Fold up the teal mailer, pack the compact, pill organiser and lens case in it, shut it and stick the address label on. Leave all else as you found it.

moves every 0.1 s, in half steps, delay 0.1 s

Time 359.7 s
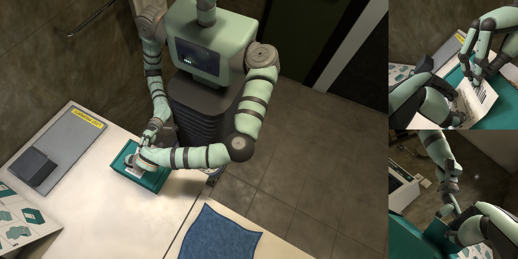C561 R445712338472546416475412460000t513535604i518542605m503543604e441719455 L437716325499600499595501469029t509481604i517440606m503439606e530656318

Rt500499500i501501500m500501500 L505518507t509502501m501499500
Rt500499500i500502500m500502500 L505520507
Rt500499500i500503500m500503500 Lt510502501
Rt500496499i500507500m500506500 Li501499500
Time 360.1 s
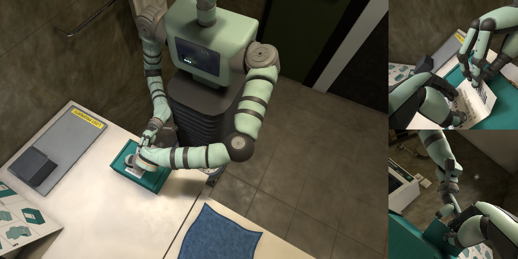C561 R444712338472546416475412460000t513531605i518544606m503545604e441719455 L437716325499600499595500469030t510482604i518440605m504439605e530656318

R503496507t500494500i500508500m500507501 L507520506
R506496511t500494499 Lt508503500
R508496514
R508496516
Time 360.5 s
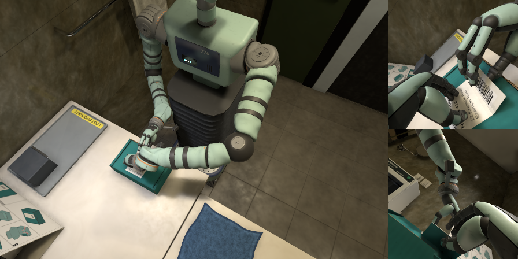C561 R445712339472546416475412460018t512521605i518551605m503552605e441719456 L437716325500600499595500468029t513481604i519440605m504439605e530656318

R509496518 Lt507503501m499499501
R511496517t501504499
R511496517t501506499 Lt503502501i499498501m499498502
R512494519t502507499m501501500 Lt501502501
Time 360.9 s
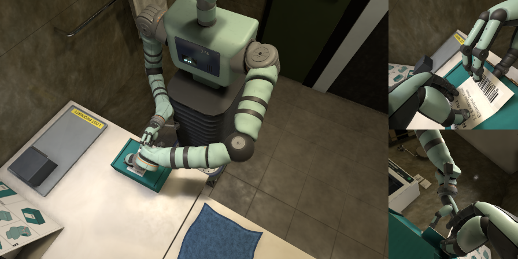C561 R446713342472546416475412460020t512519605i518552606m503552605e442719458 L438716326500600500595500468029t518482604i519440605m504440605e530657318

R512494521t502507499 Lt500502501
R512494521t502507498 Lt498502501i498498501m499497502
Rt502508498 Lm499496502
Rt501505499 Lt496502500
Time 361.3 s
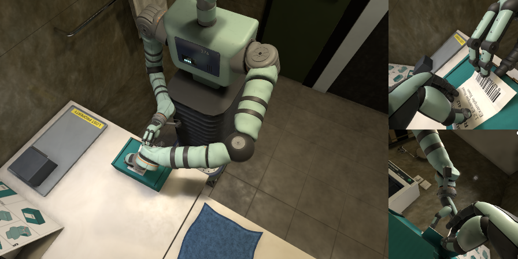C561 R448712345472546416475412461015t513525604i518552606m504553605e443719461 L438716326500600500595500468030t519482605i518440606m503441605e530656318

Rt500500501 Lt495502500i499498500m500496501
Lt494502500m501496501
Lt493501500
Lt492501500m501496501
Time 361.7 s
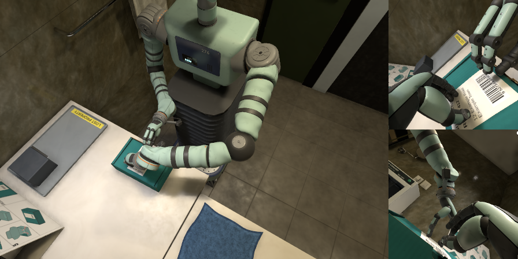C561 R449712346472546416475412460013t513526604i518552606m504553605e443719462 L438716326499600500595501469030t518482605i517440605m503440605e530657318

R497500499 Lt491501500i500498500m501496502
R494500496 Lt492501500
Lt492501500
R497500497 Li501498500
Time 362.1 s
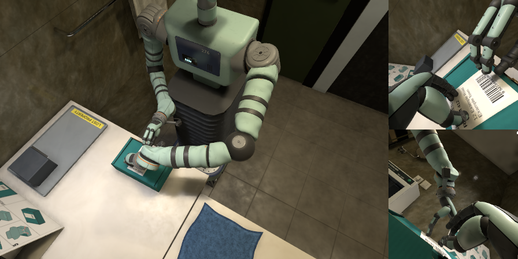C561 R448712345472546416475412460014t513526605i518552606m504553605e443719461 L438716326499600500595501469031t514483605i517439605m504439605e530657318

hold
Lm500496502
Lt495500500
R500500500 L504520500t497499500
R503500503 L510522505502498499500i500500501m499496502
R504498505500498500500 L514522508i500501500
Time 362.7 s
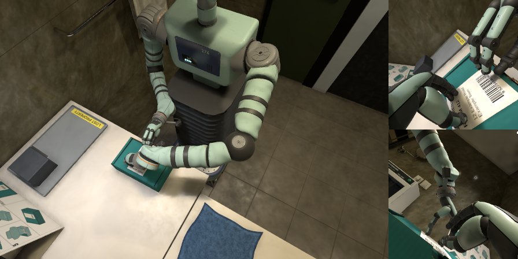C561 R448712346472546416475412460014t513526605i518552606m504553605e443719461 L438716326500600499595500469032t510483605i518438605m504439605e530656318

R505498507 L514524510t500499500
R505498507e491498505 L512524508501500497500t502500500i500502500
R505498507500498500500e493498503 L509524507501500497500t505501501i500502500m501499502
Re497500503 L508522505501500497500t507502501m502500502
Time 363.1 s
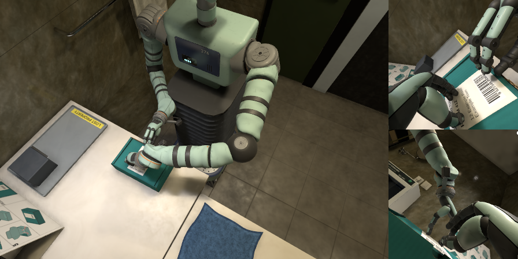C561 R449712347473546415475412460014t513526605i518552606m504553605e442719463 L439716327499600499595501470031t506480604i518438605m502437605e532656317

R501498502 Lt508502501m502500502
Lt509502501i500502500m502501502
Lt509502501m501501502
Lt509502501m501502502
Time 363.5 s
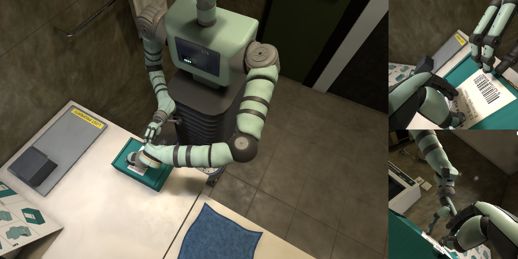C561 R449712347474546415475412460014t513526605i518552606m504553605e442719463 L439716327498600499595501470031t509481604i518439606m503437605e532656317

Lt508502501
R503498501
R503496503 Lm501502502
Lt503501500i500499500m501502501
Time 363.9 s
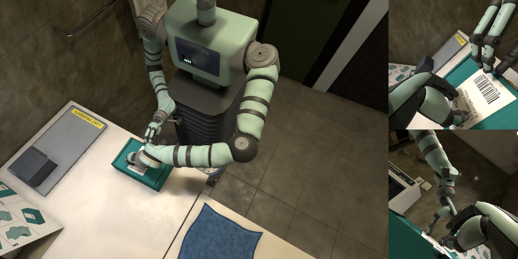C561 R449712347474546415476412460014t513526605i518552606m504553605e442719463 L439716327498600499595502470031t514482605i518440605m503438606e532656317

L506524504m501503501
Lt502500500
Lt501500500
R485492510502502499500 L508522503t501499500
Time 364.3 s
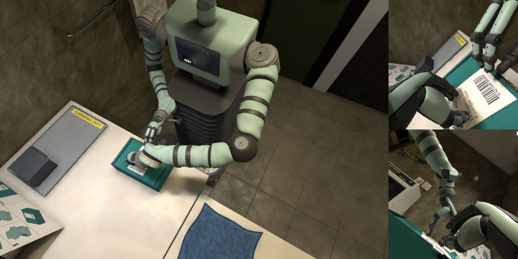C561 R450712348474546415476412460014t513526605i518552606m504553605e442719464 L439716328498600499595501470032t515483604i518440605m503439605e532656317

R456480530507504497500 L508520505
R432472541507508495500t500495500i499505500m500504500e471484543 L509518507t500499501
R423468540502514499500t500490500i499511500m500510500e475486535 L508514510t500499501m501503501
R419468535499520503500t500485500i500515500m500515500e485490527 L510512515t501499501
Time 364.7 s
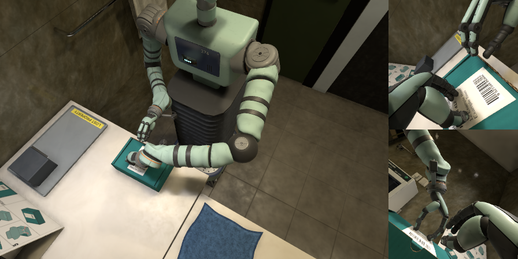C561 R441709353472550418472414458015t513525605i518553606m504554605e438717470 L439716328498600499595501470031t513483604i518439605m504439605e532656317

R418468531497522503500t500482500i500517500m500517500 L516512524
R420466531497522503500t500481500i500518500m500518500 L521512533m500499501
R418468533497522503500t500482500i500518500m500518500 L526512541t505500500m500498501
R435474527496518501500t500483498i500516498m500517499e492492512 L528512545t506501500m500497501
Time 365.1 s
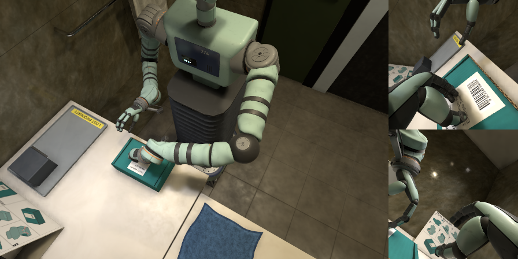C561 R422702360459548422468413463054t513506605i518573606m504573606e435714475 L441716332499600499595500470027t510481605i518439605m504443605e534655316

R469484514496510501500m500511499e494496502 L526510546m500496501
R493496503 L523510538t505502500m500495501
L515510522t503502500
L511492507m500496501
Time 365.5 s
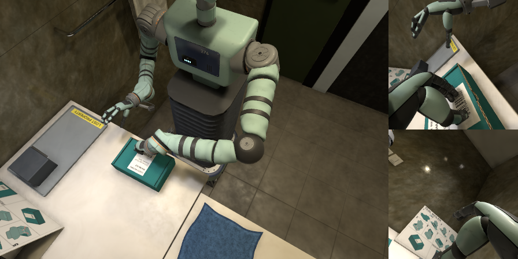C561 R413699364453546425466412467081t513490603i518586605m504589605e434713477 L446717341499600499595501470028t514481604i518440605m504441605e537654315

L514454497502496499500t501502500m500496501
L527428481501490504500t498505500i500495500m500494500
L553438460500482506500t497510500i500490500m500491499
L574450446501476508500t497515500i500485500m500487499
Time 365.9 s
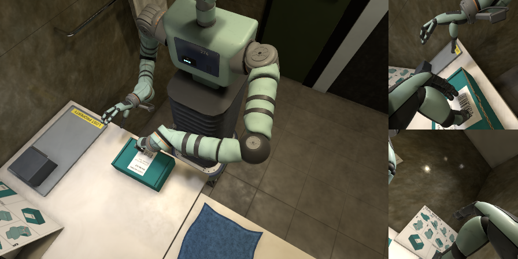C561 R413699364453546425466412467081t513489603i518586605m504590605e434713477 L449708339498600500596502474034t516483604i518438605m504436606e541649314

L579456442502474510500t498517500i500483500m500485500
L578460440502474510500t499518499i500485500m500483500
R501498502 L576460441502474510500t500514498i500490499m500486500
L574458442502474510500i500493498e591466519
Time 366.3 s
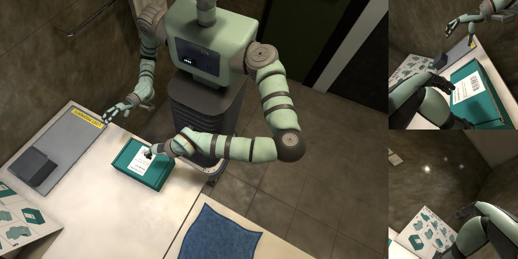C561 R413699364453546425466412467081t513489603i518586605m504590605e434713477 L466698326490600499599510493072t513502605i518418606m504419606e564643313

L575458444500474511500
L560466456501478508500
L531482480t500501500
L505496496500498500500
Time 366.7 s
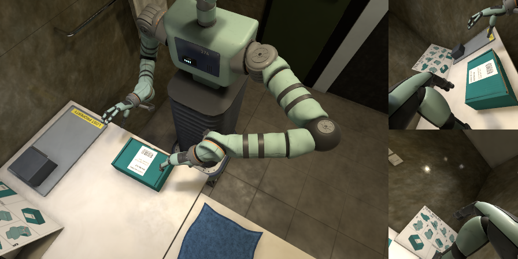C561 R413699364453546425466412467081t513489603i518586605m504590605e434713477 L481690314482598498598518512081t513510603i518415606m504410605e583636318

hold
hold
hold
L501496504
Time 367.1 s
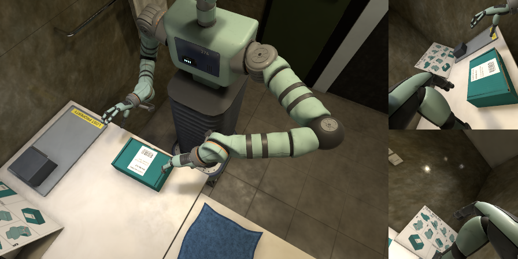C561 R413699364453546425466412467081t513489603i518586605m504590605e434713477 L481690313482598498598518513081t513511603i518415605m504410605e584636318

R501496504
L499498503
hold
hold
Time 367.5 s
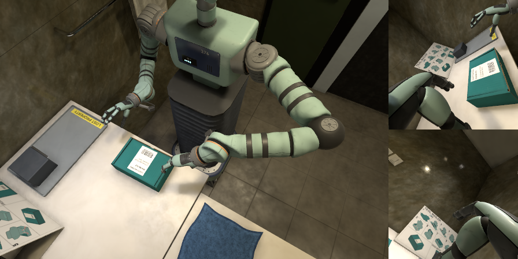C561 R413698364453546425466412467081t513489603i518586605m504590605e434713477 L482690313482598498598518513081t513511603i518415605m504410605e584636318

hold
hold
hold
hold
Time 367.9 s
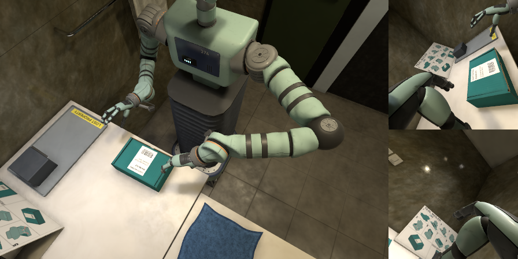C561 R413699364453546425466412467081t513489603i518587605m504590605e434713477 L481690313482598498598518513081t513511603i518414605m504410605e584636318

hold
hold
hold
hold
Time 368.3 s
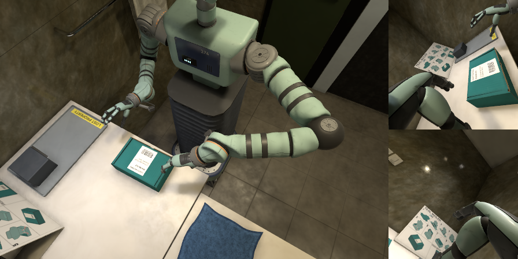C561 R413699364453546425466412467081t513489603i518587605m504590605e434713477 L481690313482598498598518513081t513511603i518414605m504410605e584636318

done
